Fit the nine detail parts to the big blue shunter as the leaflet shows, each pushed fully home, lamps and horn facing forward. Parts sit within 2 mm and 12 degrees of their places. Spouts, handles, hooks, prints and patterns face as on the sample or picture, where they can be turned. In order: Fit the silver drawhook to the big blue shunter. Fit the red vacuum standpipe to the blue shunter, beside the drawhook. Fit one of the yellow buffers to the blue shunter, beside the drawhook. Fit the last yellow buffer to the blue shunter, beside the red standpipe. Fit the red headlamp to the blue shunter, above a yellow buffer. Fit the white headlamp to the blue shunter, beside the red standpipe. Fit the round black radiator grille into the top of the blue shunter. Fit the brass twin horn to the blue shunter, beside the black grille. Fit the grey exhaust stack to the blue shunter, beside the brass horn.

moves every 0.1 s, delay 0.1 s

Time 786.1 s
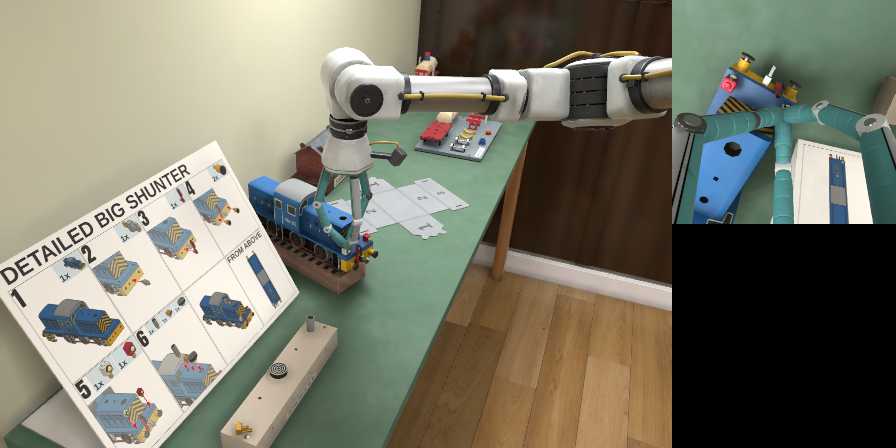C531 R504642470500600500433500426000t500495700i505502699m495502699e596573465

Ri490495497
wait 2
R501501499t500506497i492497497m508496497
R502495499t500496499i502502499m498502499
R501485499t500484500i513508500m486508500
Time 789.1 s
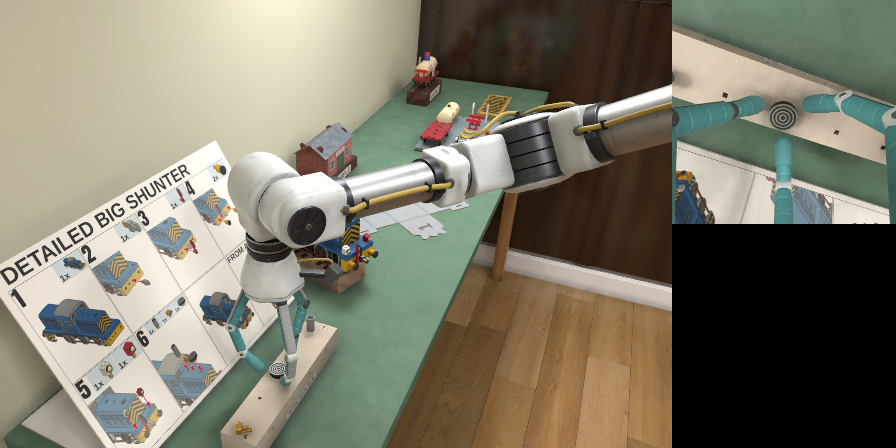C531 R479658410500600500443500418038t500474700i522512699m478512700e567585437

hold
hold
R501500500
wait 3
Rt500503500i498499500m503499500
Rt500505500i496498500m505498500
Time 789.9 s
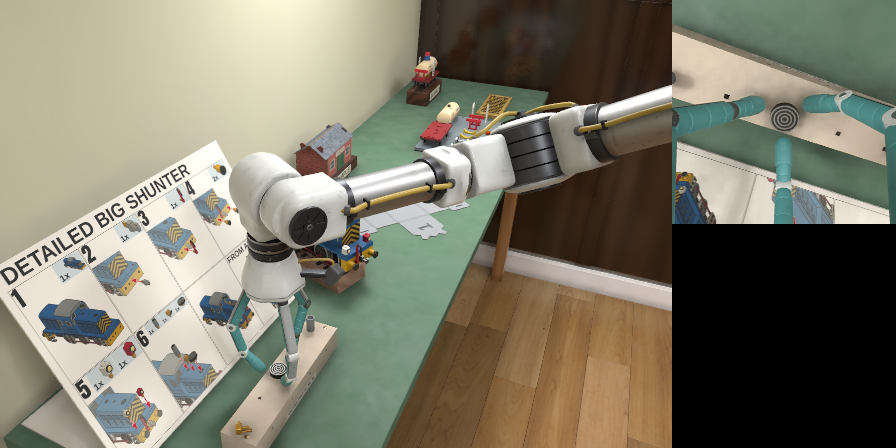C531 R479658411500600500443500418038t500475700i522512699m478512700e567585437

Rt500506500i496498500
Rt500505500i496498500m504497500
Rt500505500i496498500m504497500
Rt500505500i496498500m500499500
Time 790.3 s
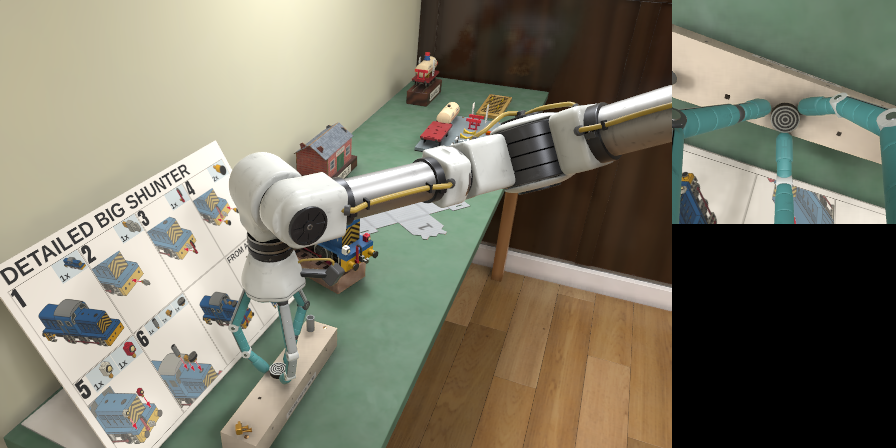C531 R479658411500600500443500418027t500481700i518510699m483510700e567585438

Rt500501500i499500500
Rt500504498i495497498m507496498
Rt500506498i493495497m510495497
Rt500505498i494496498m508496497
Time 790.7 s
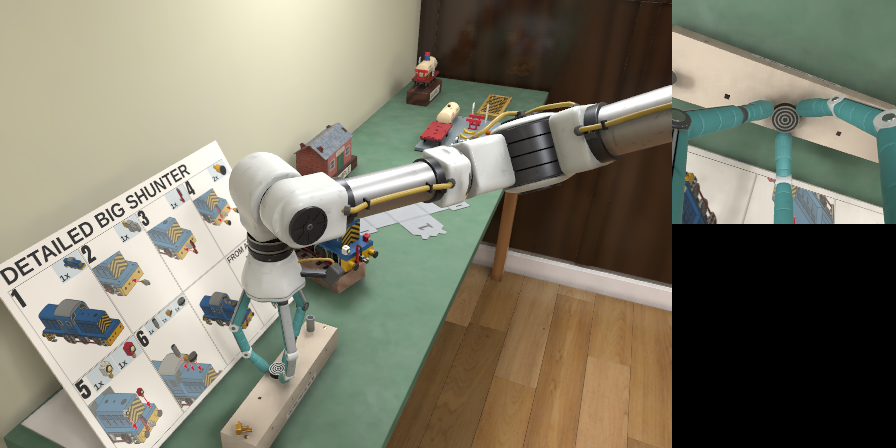C531 R479658411500600500443500418024t500483700i516510699m483509700e567585438

Rm509496497
Rt500504499m508496498
R501498498
R501495498
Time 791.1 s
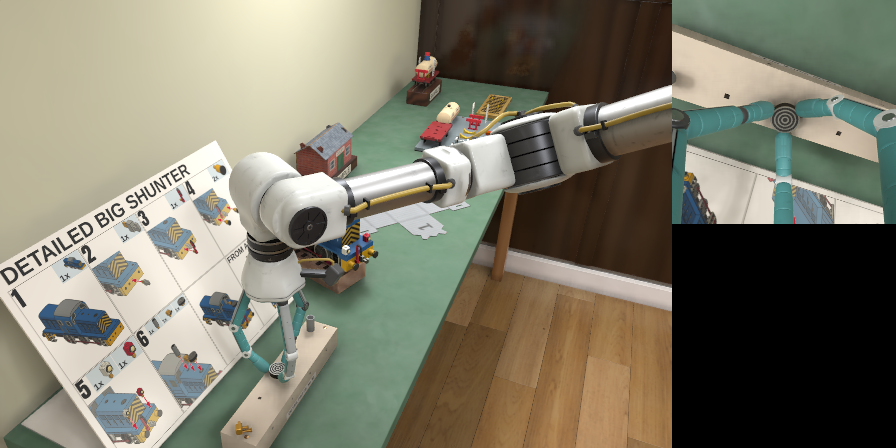C531 R479658411500600500443500418023t500484699i516509699m484509700e567585438

R501491499
R500484499
R500477500500501500500
R501464503500503500500e498485510
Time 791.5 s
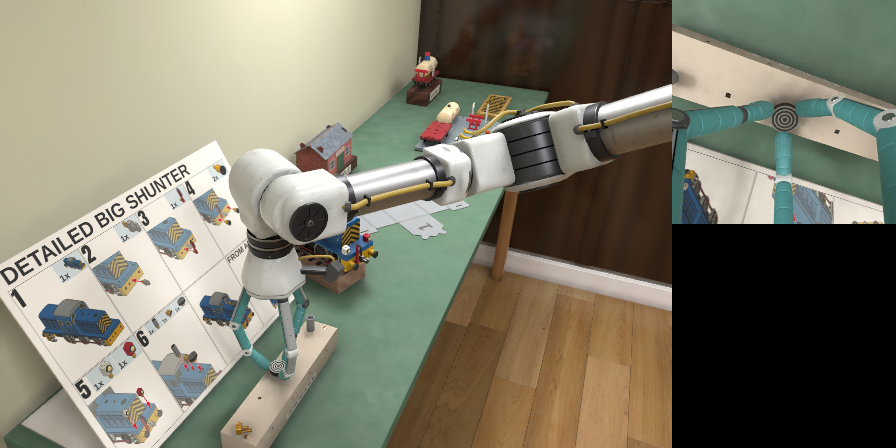C531 R479656411500600500443500418022t500483699i516509699m484509700e567585438

R504452509500505500500
R509447524500506500500
R515452540500507500500
R520461555500507500500
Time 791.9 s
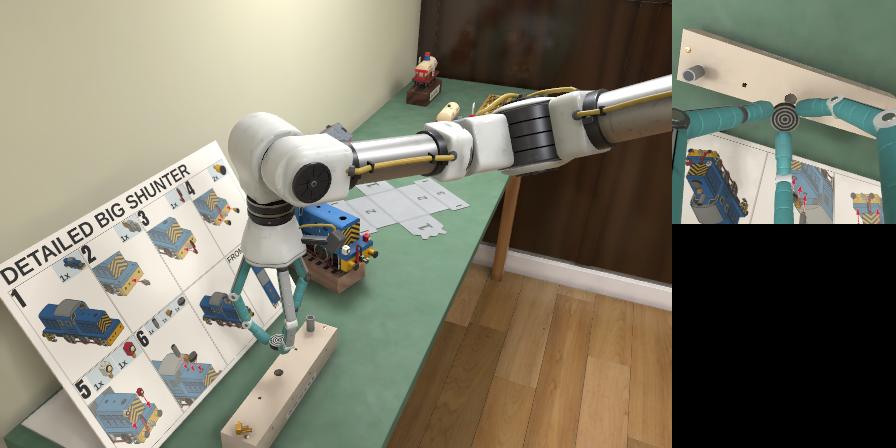C531 R480644413500600500440500420022t500483699i516509699m485509700e567580442

R523469564500507500500
R525474567500507500500
R525476568500507499500
R525477568500507499500
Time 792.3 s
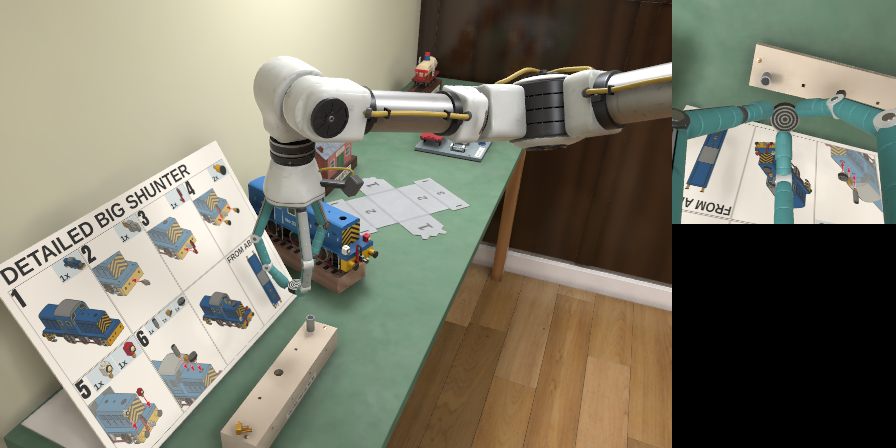C531 R486633432499600500434499425022t500483699i516509699m485509700e576575453

R525476569500508499500
R525477569500508500500
R525477569501508500500e526480523
R525478568501507500500
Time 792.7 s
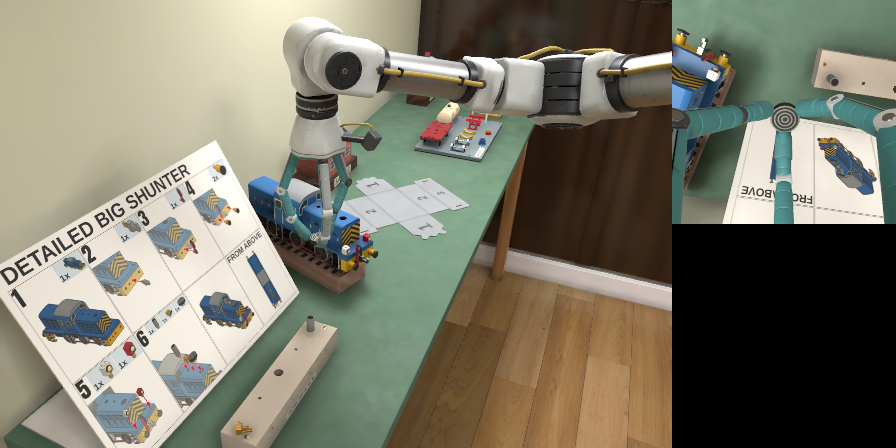C531 R494626455500600499428500431022t500483699i516509699m485509700e585570461

R524481566501507500500
R519498552501506500500
R513517535500505500500
R507529518
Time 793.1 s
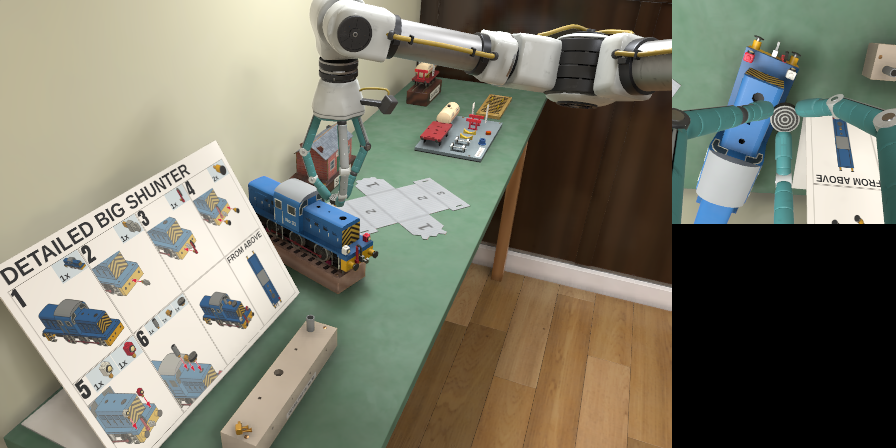C531 R501621476500600500423500437022t500483699i516509699m485509700e592565467

R503529507
R501519501
hold
hold
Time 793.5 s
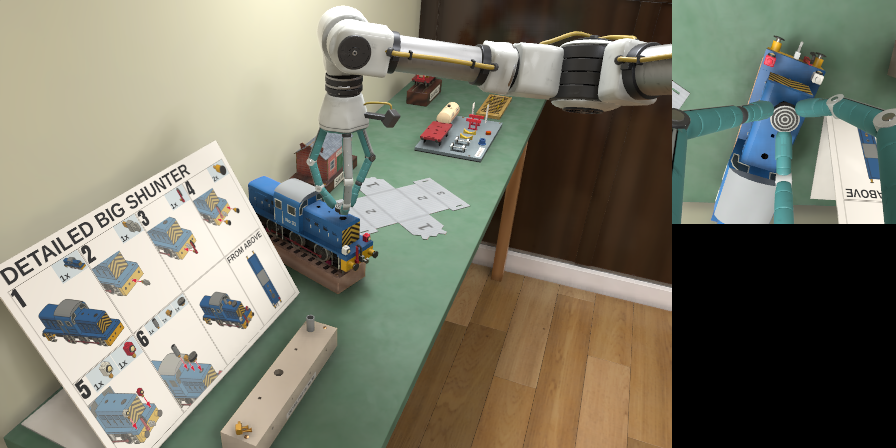C531 R503629481500600499421500439022t500483699i516509699m485509700e594567467

R501500498
hold
hold
hold
R501500498
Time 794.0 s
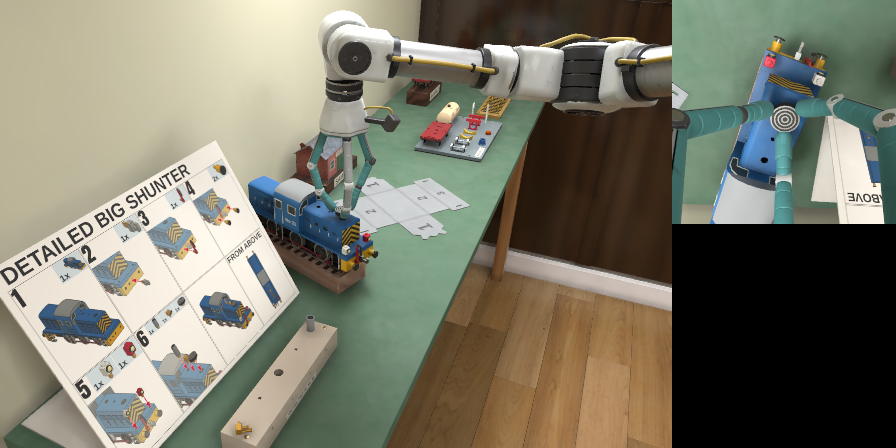C531 R503630481500600500421500439022t500483699i516509699m485509700e594568467

hold
R501501499
R501501499
R501502499
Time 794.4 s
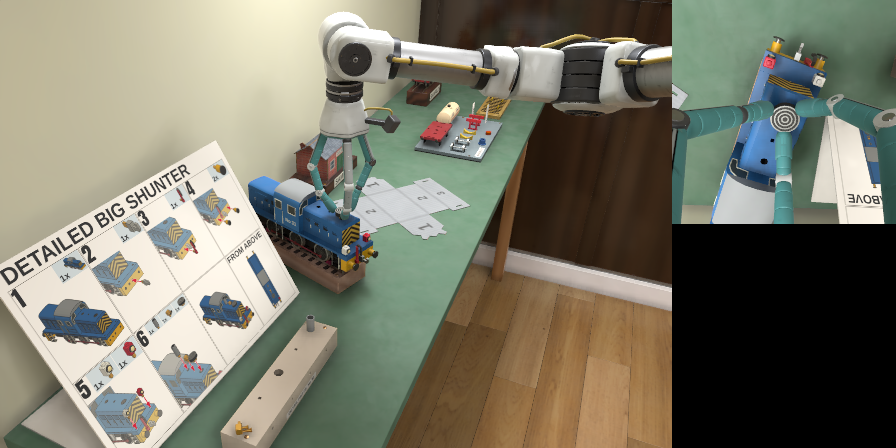C531 R503631481500600500421500439022t500483699i516509699m485509700e594568467

R501502498501501502500
R502502498501501503500
hold
hold
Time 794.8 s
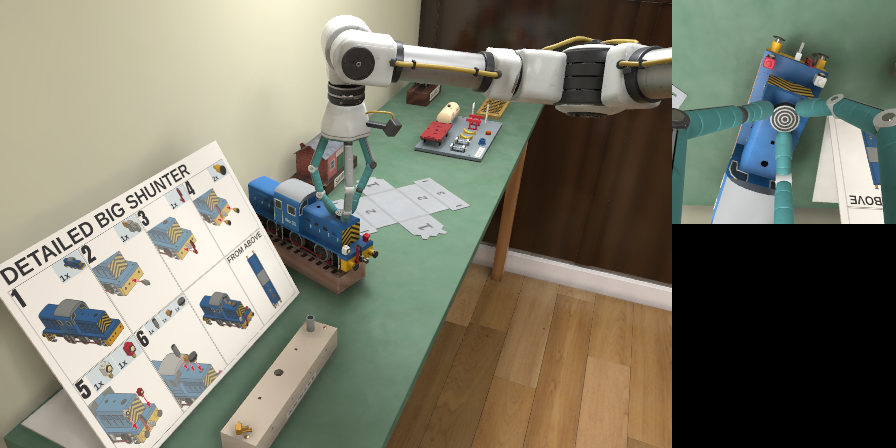C531 R503632481498600500421499439022t500483699i516509699m485509700e595569467

hold
hold
R500500498
R501501498
hold
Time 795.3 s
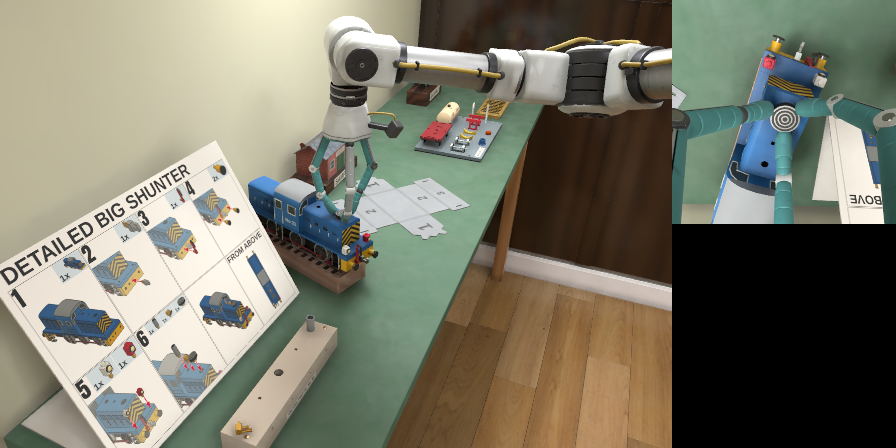C531 R503632481497600500421498439022t500483699i516509699m485509700e596569467

hold
hold
R500499499t500503499i496498499m505498498
Rt500501500i499499500m502499500
Rt500499500i501500500m499500500
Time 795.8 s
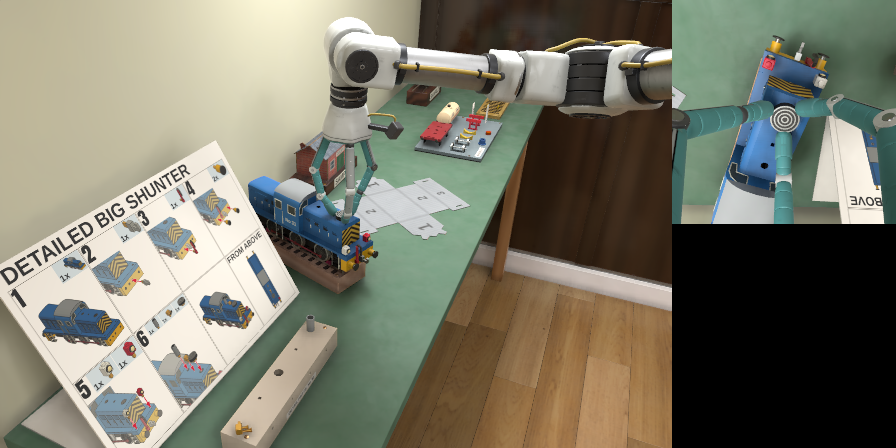C531 R503633481497600500421498439023t500483699i516509699m485509700e596569467

Rt500499500i501501500m499501500
Rt500498500i501501500m498501500
Rt500497500i502501500m498501500
R501499498i502501500m498501500
Rt500498500m498501500
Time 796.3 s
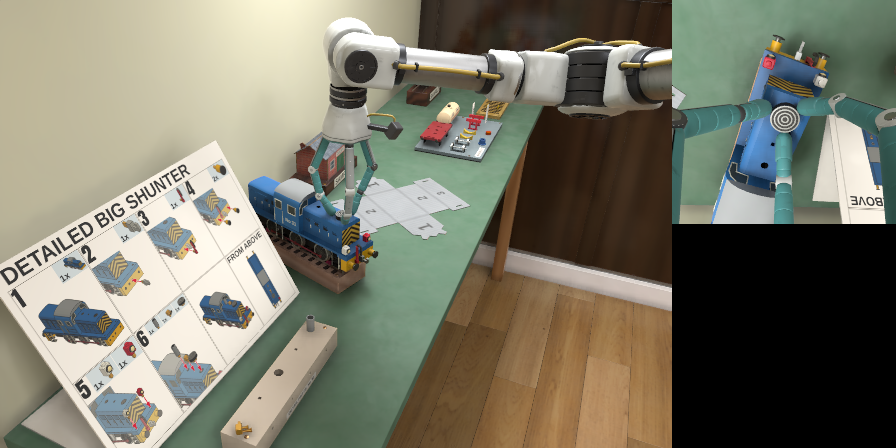C531 R503633481497600500421498439029t500480699i518510699m482510700e596569467

R501498498
R501495499i501501500
R500492499
R500490499500500499500
R499491498500500497500
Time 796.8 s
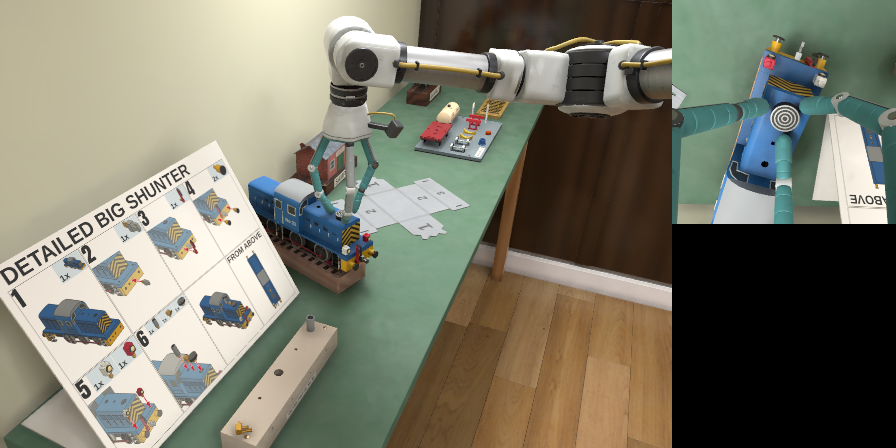C531 R503632481497600500421498439032t500478700i520511699m480511700e596569467

R499493497
hold
R500497498
hold
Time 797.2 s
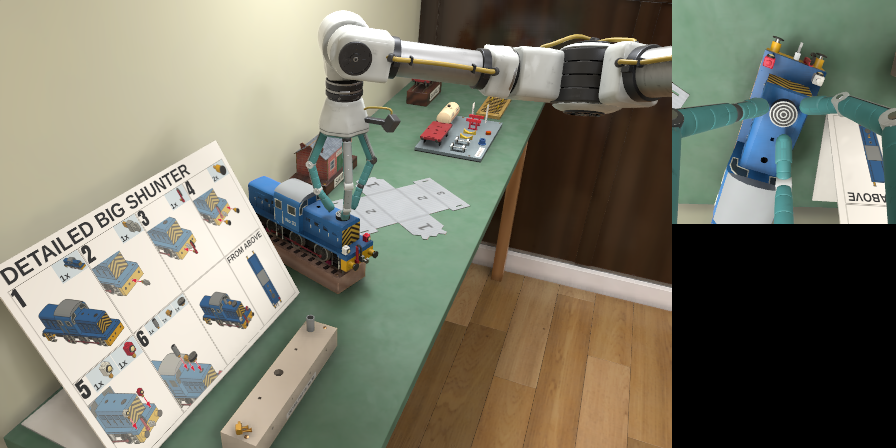C531 R503630481500600500421500439032t500478700i520511699m480511700e594568467

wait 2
Rt500506500i495497500m506497500
Rt500511500i490495500m510494500
R501499499t500503499i496498499m505497498
Rt500508498i490494497m511494496
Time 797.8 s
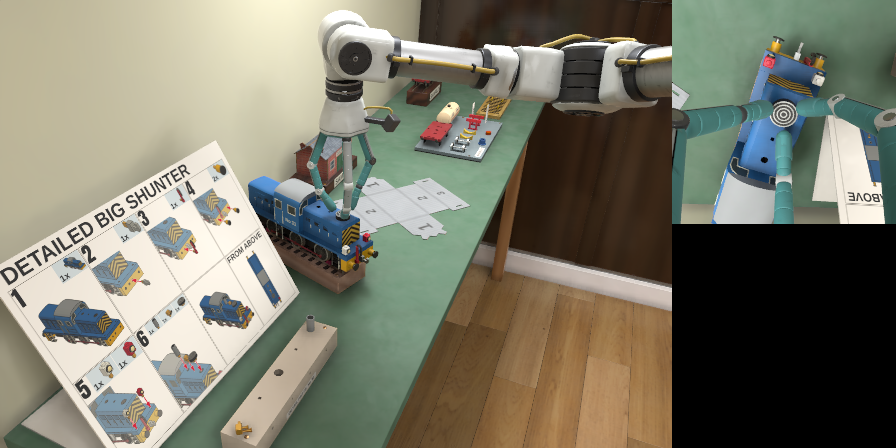C531 R503630481500600500421500439019t500485700i515508700m486508700e594568467

Rt500503500i497498500m502499500
Rt500503500i497498500m503498500
Rt500499501i502501502m498501502
Rt500502499i497498499m503498499
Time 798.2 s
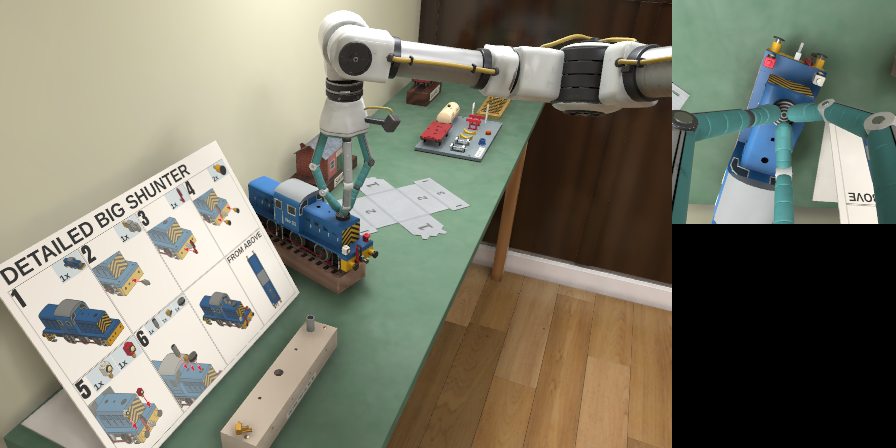C531 R503630481500600500421500439008t500490699i509505699m492505699e594568467

R500501498t500499501i501500501m498501501
R500502498
R500504498
R501504499
R501506499
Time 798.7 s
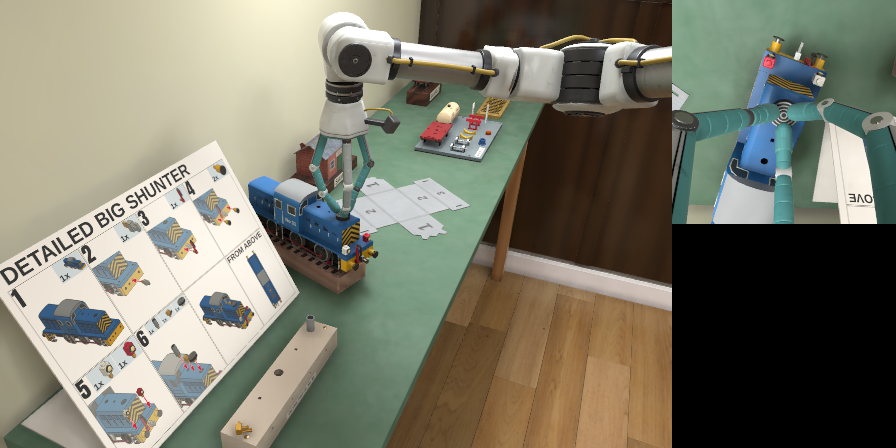C531 R503631481500600500421500439009t500489700i509505699m491505699e594568466

R501508499i501501500
R501510499
R501512499
R500513499i501502501
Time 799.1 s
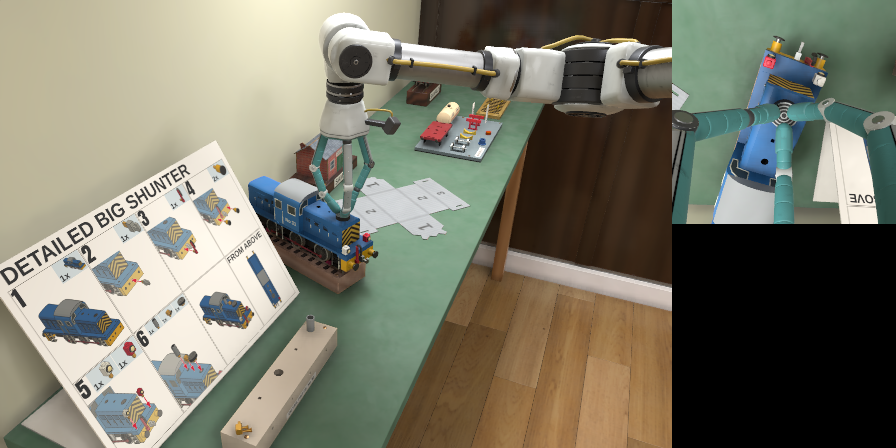C531 R503631481500600501420500439009t500489699i509505699m491505699e594568466

R500514499
Rm499500501
Rt500502499i497499499m503498499
Rt500506498i492496497m508495497
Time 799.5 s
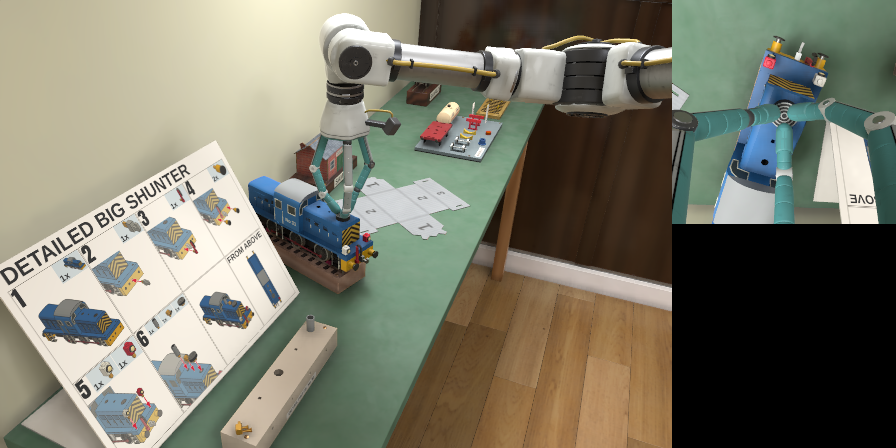C531 R503631481499600501420500439009t500489699i509505699m491506699e594569466

Rt500510497i487493495m513492495
Rt500511497i487493495m513492495
Ri489494496m511493496
R499509497t500506499i492496498m507496498
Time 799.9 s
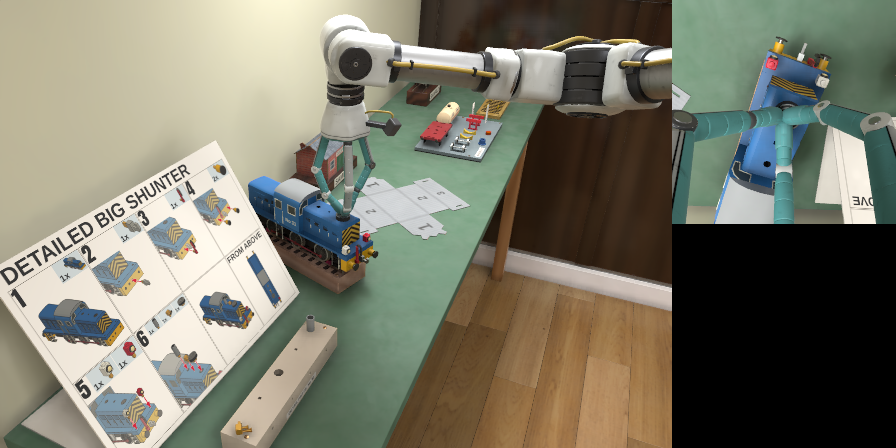C531 R504632481500600501420500439000t500493697i505502696m496502696e594569466

R499505496t500503500i495498499m504498499
R499499497t500502501i498500500m501500500
R500492497t500500501i500501501m500501501
R499483493499500500500t500499501i501502501m499502501
R497471486499502501500t500495502i505504502m495504502
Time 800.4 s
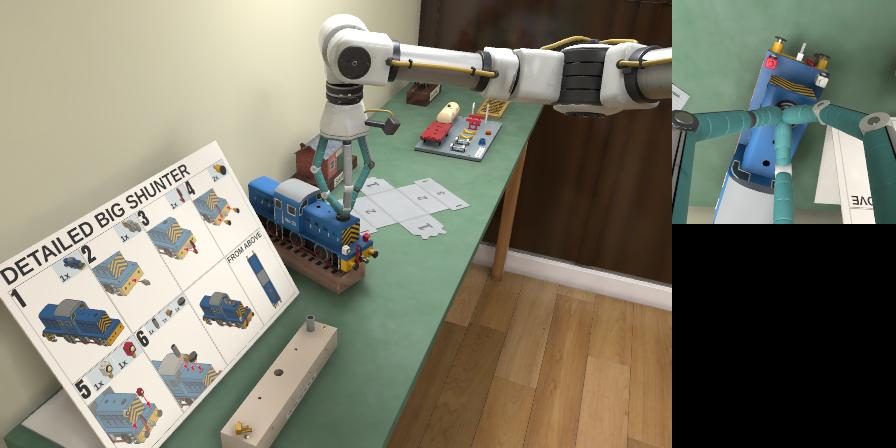C531 R503632481500600501420501439000t500492698i505502698m495503698e593568466

R493471472499504503500
R489484454499507503500t500498501m496502501e496502497
R484500440498508504500
R481510431498509503500
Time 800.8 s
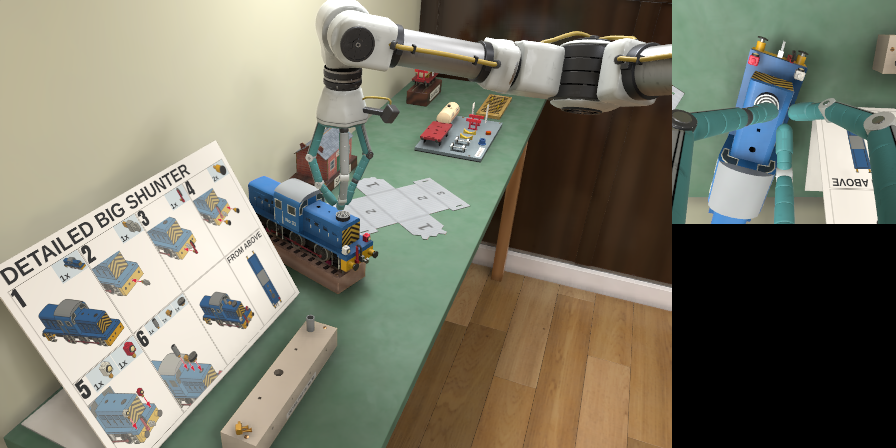C531 R501624475498600500418498442011t500487700i510506699m490506699e593567466

R480513429498509504500
R480514428498509504500
R481515428498509504500
R481515428498509504500
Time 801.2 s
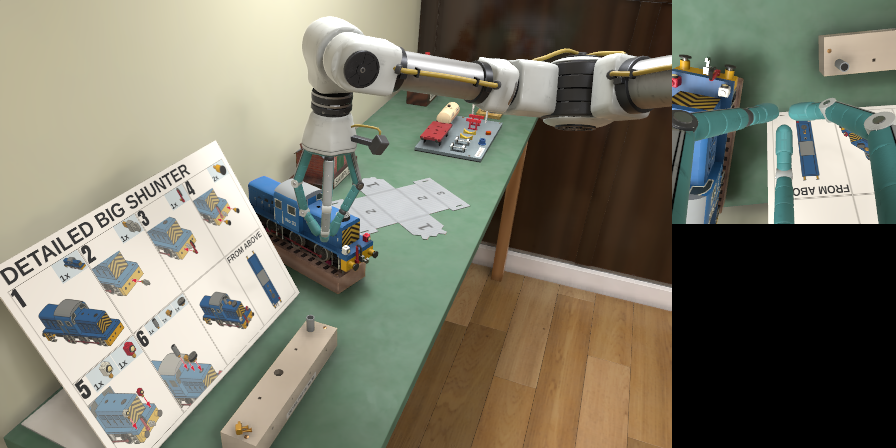C531 R495628453494600498413494450011t500488700i510506699m489506699e589573462

R481515428498510504500
R480515428498510504500
R480515428498509504500
R480515428498509504500
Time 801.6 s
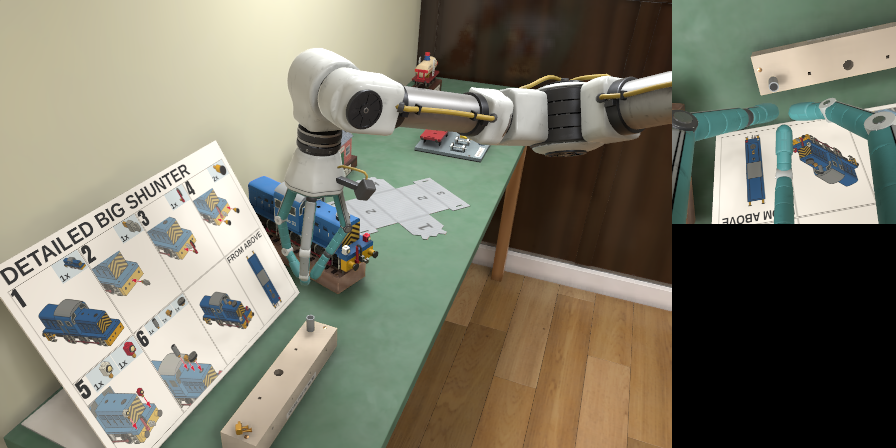C531 R488633431490599497409489460011t500488700i510506699m489506699e583580454

R480515428498509504500
R481515428498509504500e478517467
R481515429498509504500
R481515429498509504500
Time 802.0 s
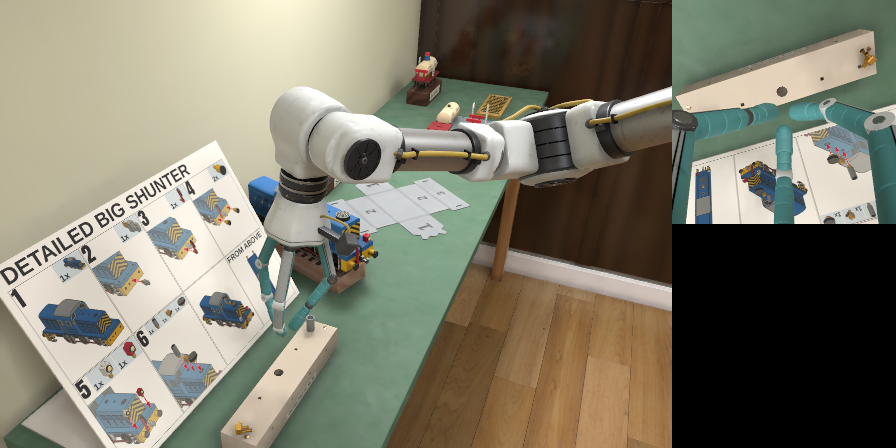C531 R482638408485599496406485470011t500488700i510506699m489506699e575587444

R482521437499509504500
R485529450499508504500
R489533468499506504500
R494531483499504503500
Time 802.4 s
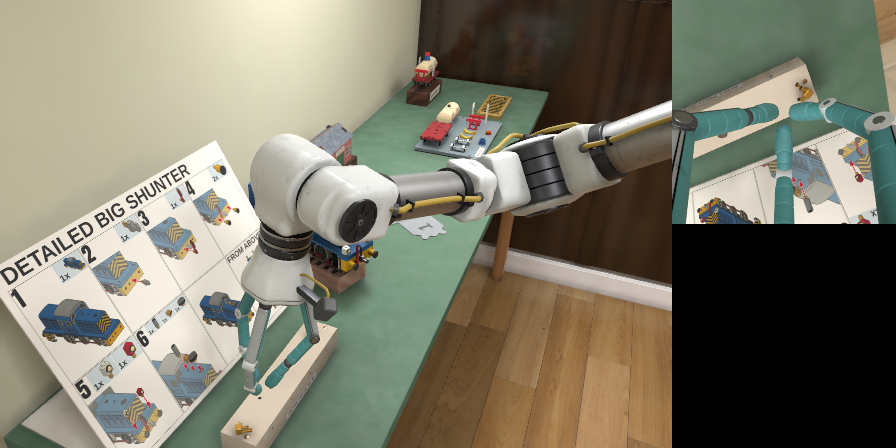C531 R475645388481598496404481479011t500488700i510506699m489506699e569592432

R497521493
R499512497
hold
R500500499500500500500
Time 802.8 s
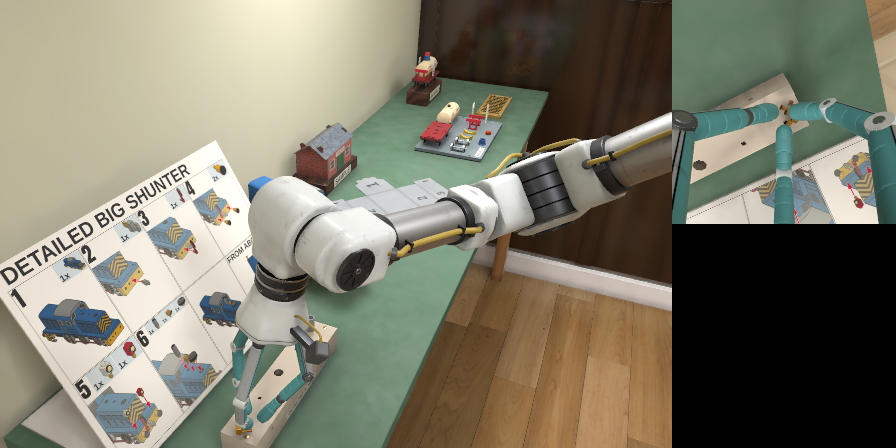C531 R473653384479598496404479483011t500488700i510506699m489506699e570596428

hold
hold
hold
hold
Rt500519493
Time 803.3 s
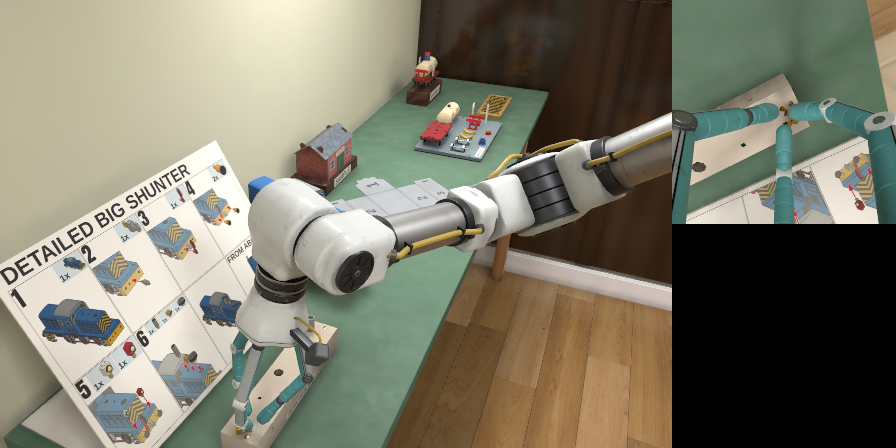C531 R473653384479598496404479483011t500488700i510506699m489506699e570596428

hold
Rt500519492
Rt500518490
Rt500518490
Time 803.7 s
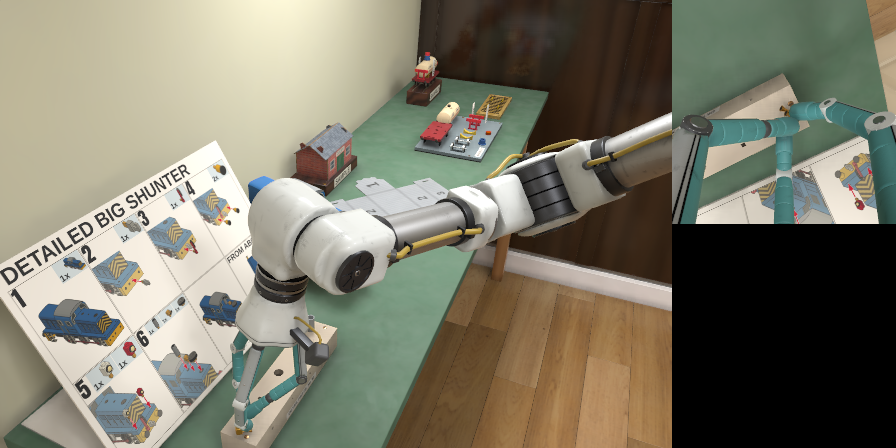C531 R473653384479598496404479483011t500511691i510506700m489506700e570596428

Rt500517489
Rt500516488
Rt500515487
Rt500514487
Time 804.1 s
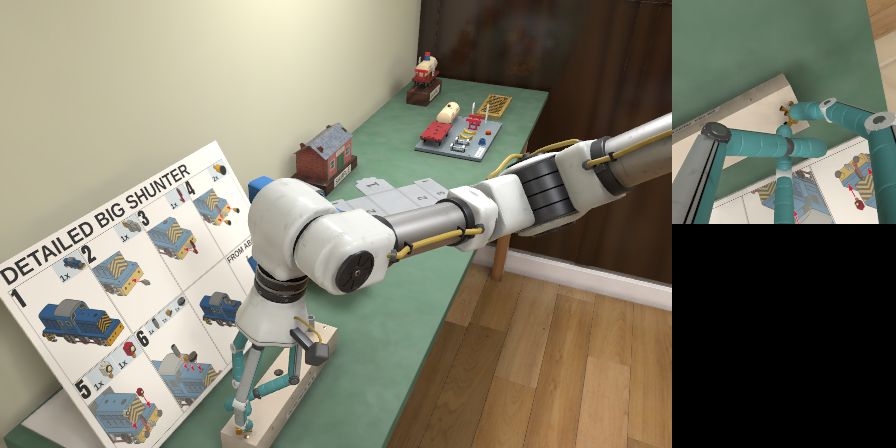C531 R473653384479598496404479483028t500536674i510506700m489506700e570596428

Rt500513486
Rt500510487
hold
hold
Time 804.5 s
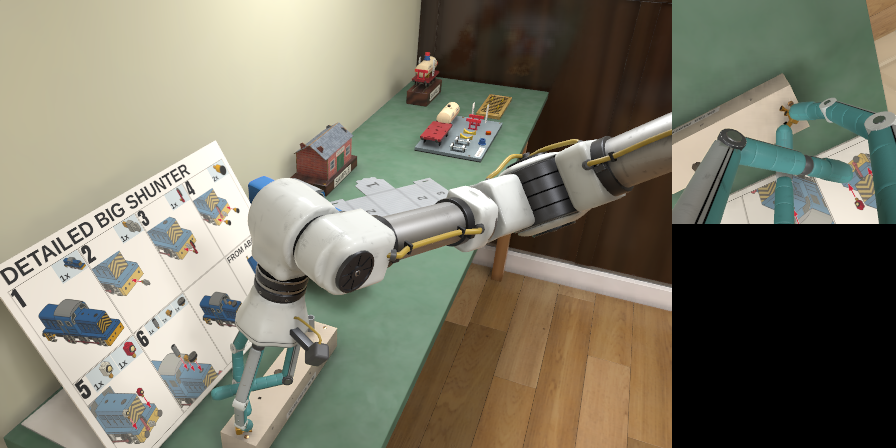C531 R473653384479598496404479483039t500552656i510506700m489506700e570596428

R500504499t500501499
R500509499
R500513499
R499512499
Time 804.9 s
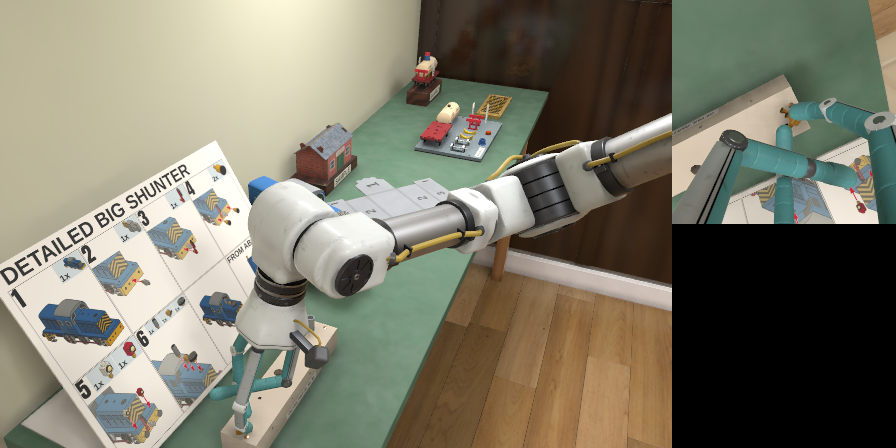C531 R473655384479598496404479483039t500553654i510506700m489506700e570596427

R500508499
R500504498
hold
hold
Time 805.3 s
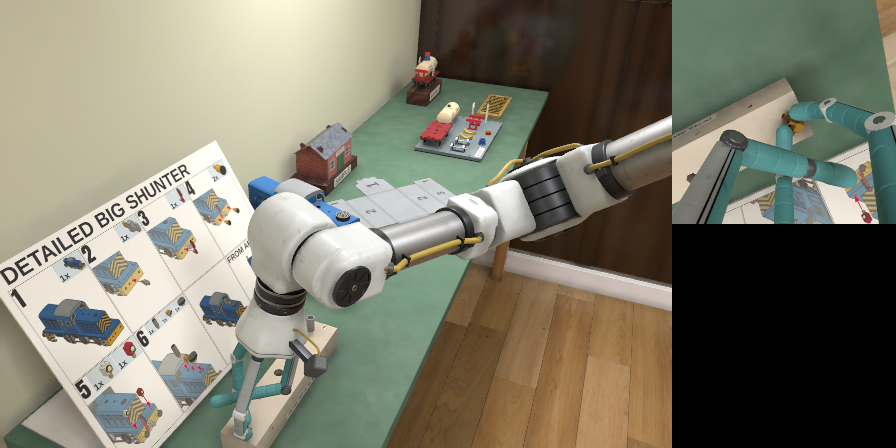C531 R473658384479598496404479483039t500553654i510506700m489506700e570597427

hold
Ri495497499m505497499
hold
Ri495497499m505497499
Ri494497498m506497498
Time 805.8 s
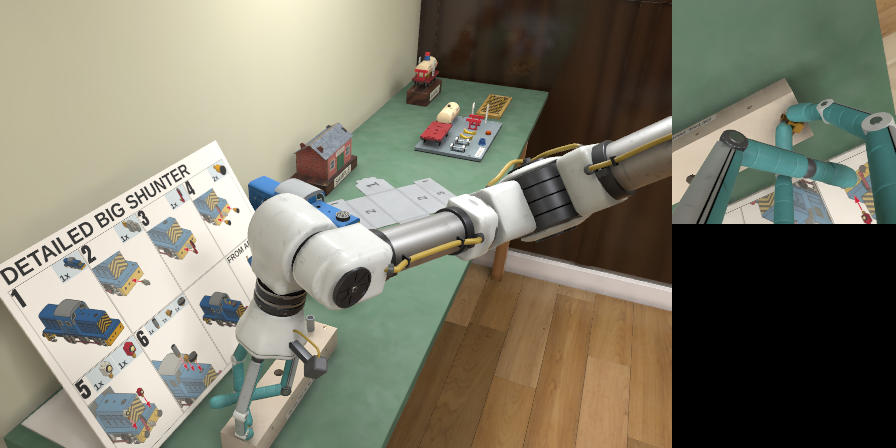C531 R473658384479598496404479483035t500553654i508504699m492504699e570597427

Ri492497497m507497498
Ri491498497m508498497
Ri491500497m509499497
Ri490501497m510501497
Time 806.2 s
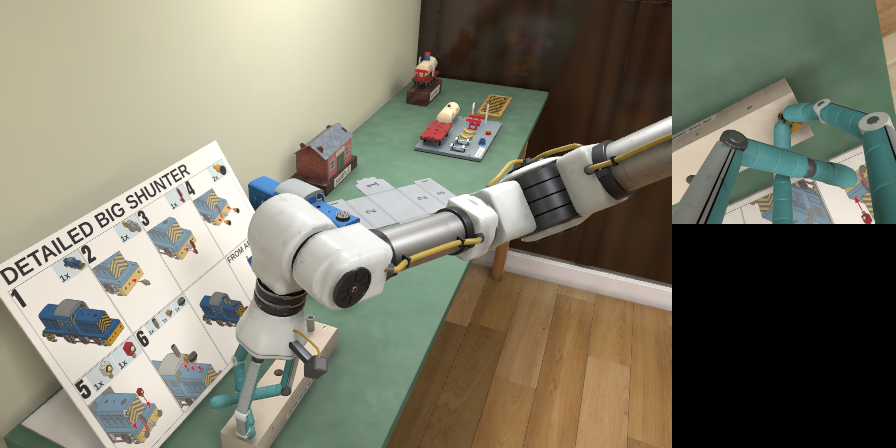C531 R473658384479598496404479483033t500553654i507502699m492503699e570597427

hold
hold
R500495499500499500500
R500492499501497500500
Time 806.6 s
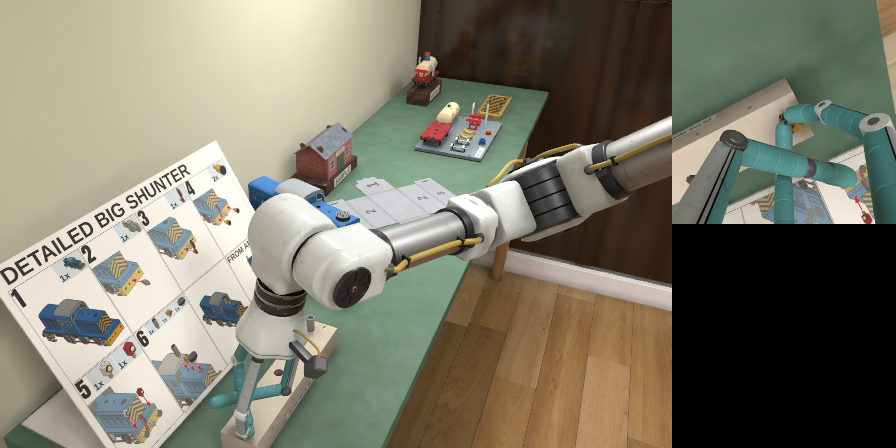C531 R473658384479598496404479483033t500553654i506503699m493504699e570597427

R500488499502490499500
R501487499503484498500
R501486500503478497500
R501486500503476497500
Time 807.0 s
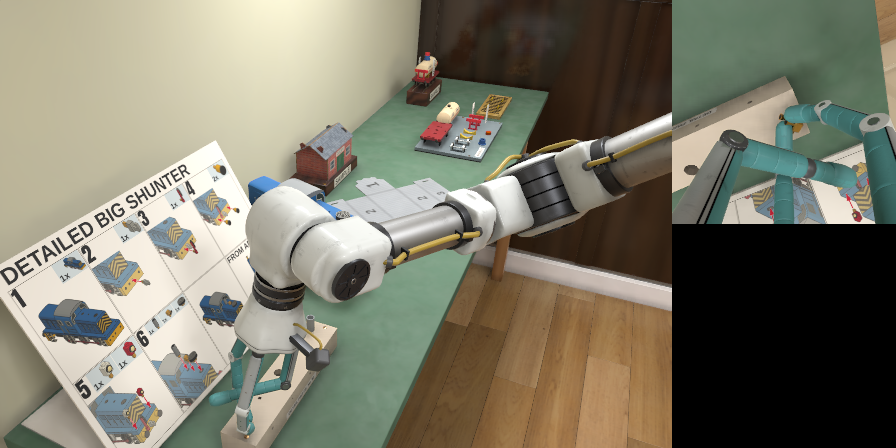C531 R473655384480598496405480475033t500553654i506503699m493504699e569595428

R501486500503475497500
R500486500503474497500
R501486501503474496500
R501487502504474496500
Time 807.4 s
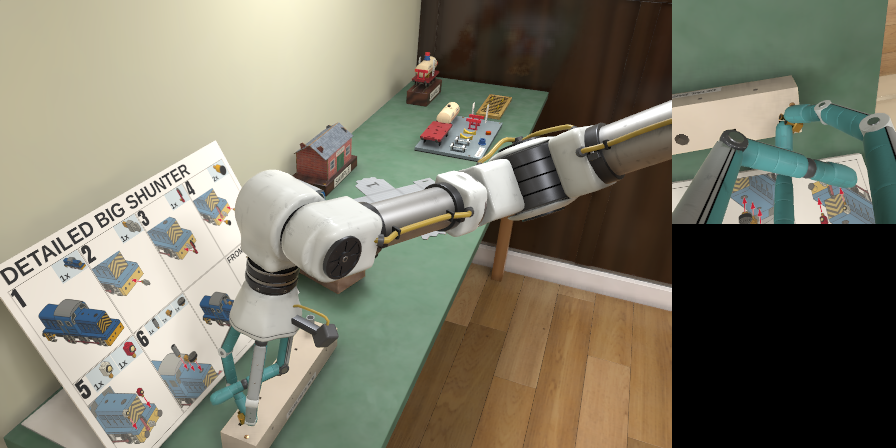C531 R474651384484599494415484450033t500553654i506503699m493504699e566590430

R502488504504475496500
R503489505504475497500
R504491507503475497500
R505493509503474497500
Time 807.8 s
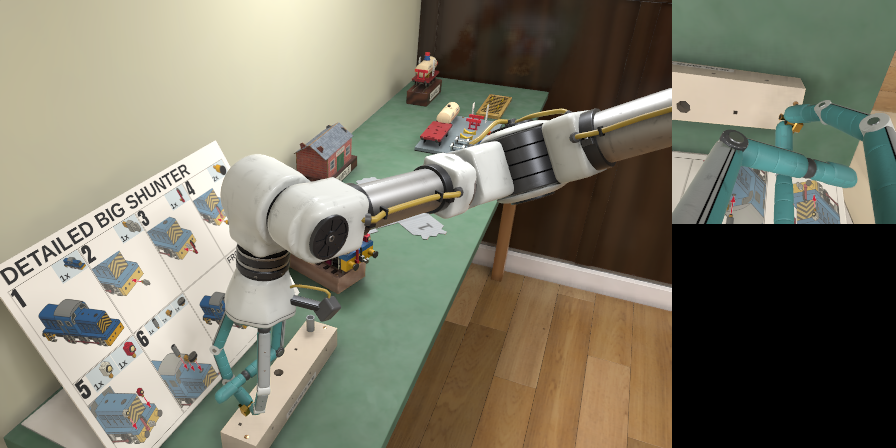C531 R474648386490599495432489428033t500553654i506503699m493504699e562585431

R505495510503474496500
R504497510504474496500e495483508
R504498510504475497500
R504498510504475497500
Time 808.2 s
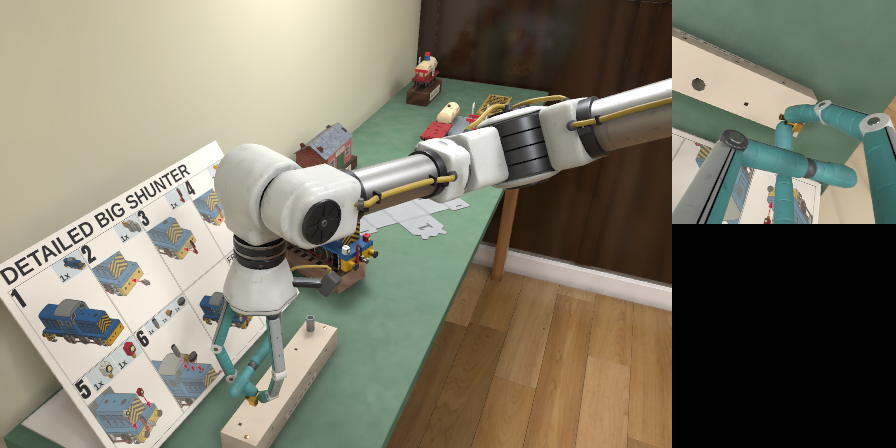C531 R476646389495600496455494411033t500553654i506503699m493504699e561581434

R505498510504475497500
R505498509505476498500
R505498507509478502500
R505498505513481506500
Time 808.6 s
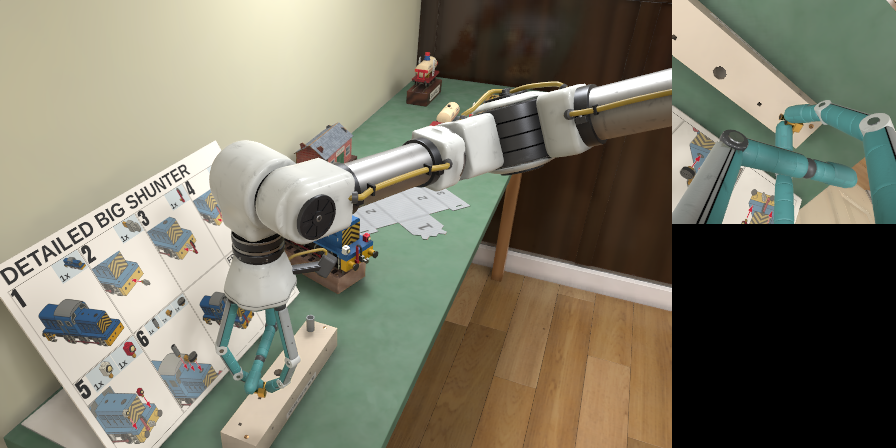C531 R477646393499600500480500402033t500553654i506503699m493504699e560576436

R506499503516483509500
R507499503517484510500
R507499503517484511500
R507499503517484511500
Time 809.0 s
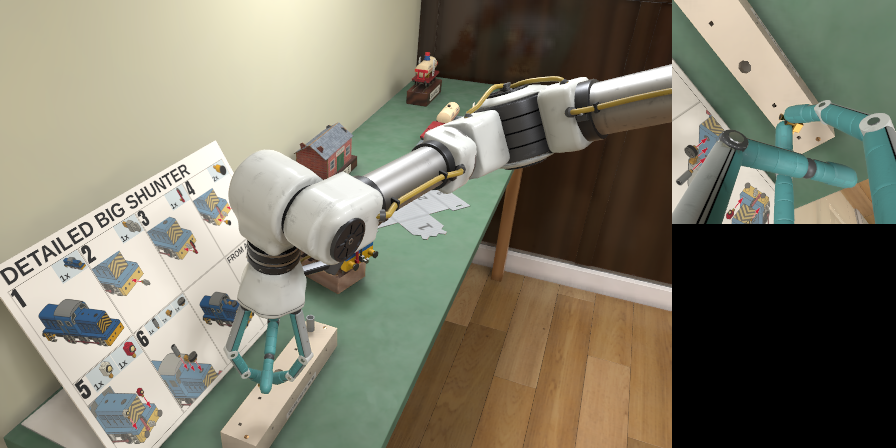C531 R478646395490599514500514401033t500553654i506503699m493504699e561575438

R506499503518484511500
R506500503518484511500
R506500504518484511500
R507500504517484511500
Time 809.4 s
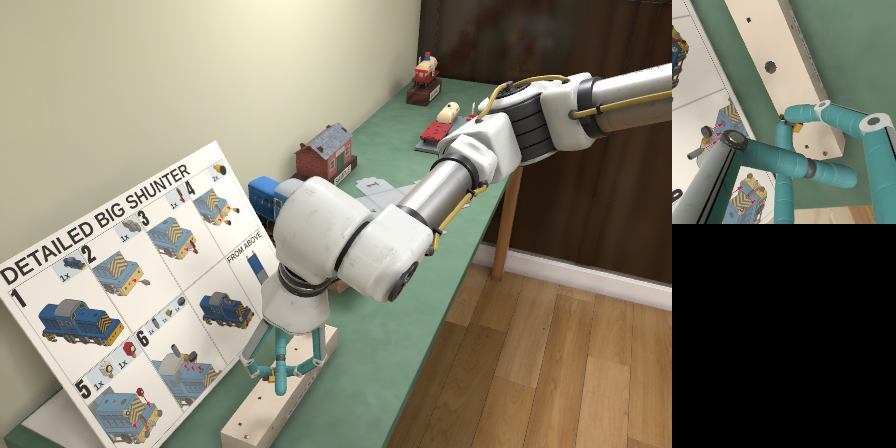C531 R479646398474592529514533407033t500553654i506503699m493504699e563576441

R507501504517485511500
R507502504517485511500
R507504503518484511500
R506505504518484511500
